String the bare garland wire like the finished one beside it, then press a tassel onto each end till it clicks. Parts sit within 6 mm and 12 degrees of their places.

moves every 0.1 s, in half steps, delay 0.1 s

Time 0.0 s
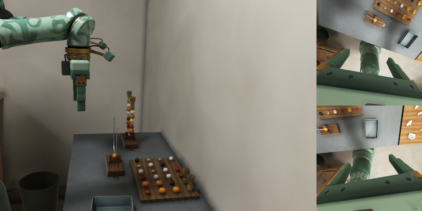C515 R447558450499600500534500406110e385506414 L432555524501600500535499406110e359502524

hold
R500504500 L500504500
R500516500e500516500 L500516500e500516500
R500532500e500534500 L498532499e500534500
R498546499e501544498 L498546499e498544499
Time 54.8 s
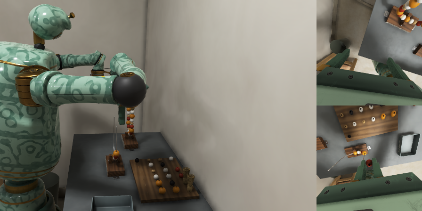C515 R469590514500600500523500403019e486540445 L427597624501600499534499406110e363553657

R489522513e506522517
R495518502
hold
hold
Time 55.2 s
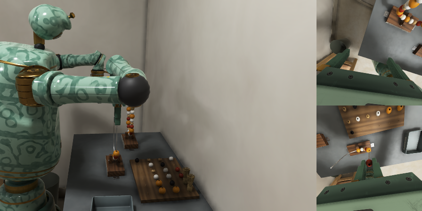C515 R466593517499600500523501403019e487543447 L427597624501600499534499406110e363553657

hold
hold
R500504500
R500508500
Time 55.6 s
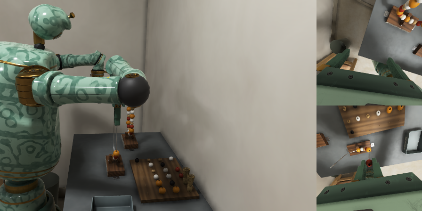C515 R466593517499600500523501403019e487544447 L427597624501600499534499406110e363553657

R500510500
R500510500
R500510500
R500510500
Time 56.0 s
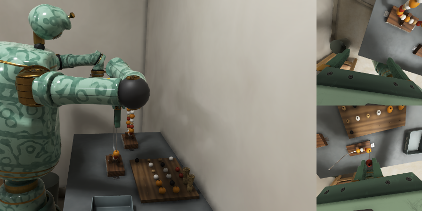C515 R467596517499600500523501403019e487545447 L427597624501600499534499406110e363553657

hold
R498502499
hold
hold
R500512500
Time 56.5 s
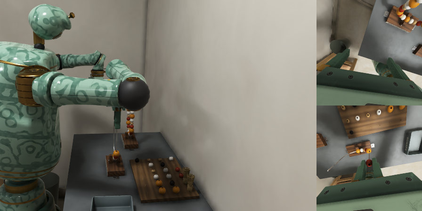C515 R467597517499600500523501403019e487546447 L427597624501600499534499406110e363553657

R498524499
R498534499
R500538500
R500536500
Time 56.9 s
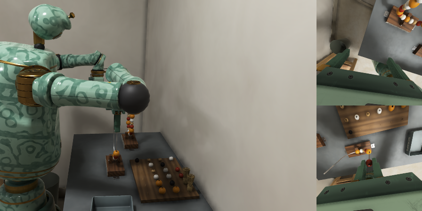C515 R466602517499600500523501403019e487551447 L427597624501600499534499406110e363553657

R499530497
R498518499
R500510500500500500513
hold
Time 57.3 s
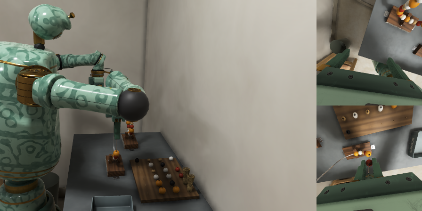C515 R466608517499600500523501403021e487554447 L427597624501600499534499406110e363553657

hold
hold
R498496499500500500497
R498482499e500494500
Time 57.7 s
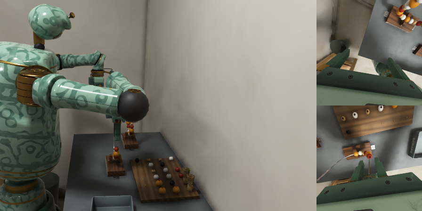C515 R467608517499600500523500403031e487554447 L427597624501600499534499406110e363553657

R498464499e501480503
R498440499e502456501
R503426499e499444502
R515436501
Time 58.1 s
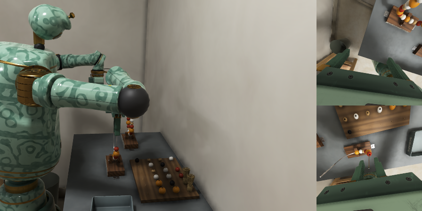C515 R467599517499600500523500403029e487546447 L427597624501600499534499406110e363553657

R530464501
R555502502
R574536502
R583562501
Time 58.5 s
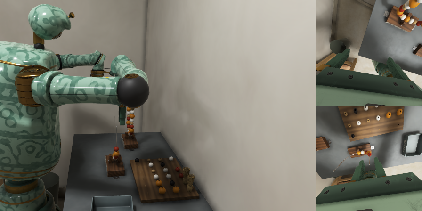C515 R475594517499600500523501403029e486547446 L427597624501600499534499406110e363553657

R581574501
R577582501e496572500
R571588503
R565594503
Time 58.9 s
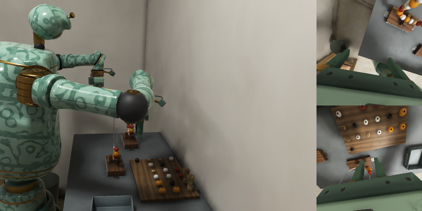C515 R492610518498600500523500403029e486561446 L427597624501600499534499406110e363553657

R557596502
R544592502
R532582499501500496500
R517562500
